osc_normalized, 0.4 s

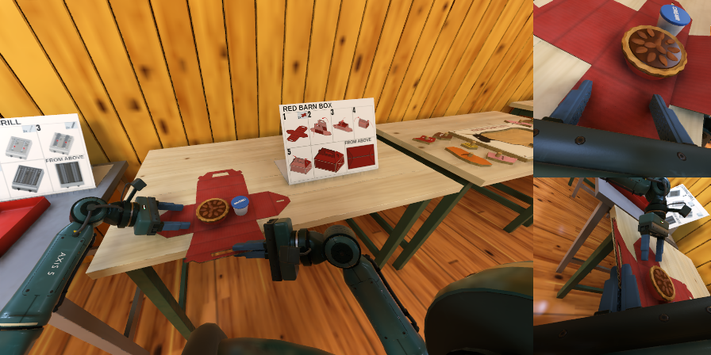R 351 -30 900, 41 86 -32, 63 -1 78, 2. L 556 122 837, 25 -80 -55, -95 -30 0, 75. Base. Camera 112 -24 1263, 78 -22 -59, -27 -96 0

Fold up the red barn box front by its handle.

[0.167, 0.001, 0.203, 0.009, 0.452, -0.002, 1.00, 0.000, 0.000, 0.000, 0.000, 0.000, 0.000, -0.37, 0.000, 0.000, 0.000]
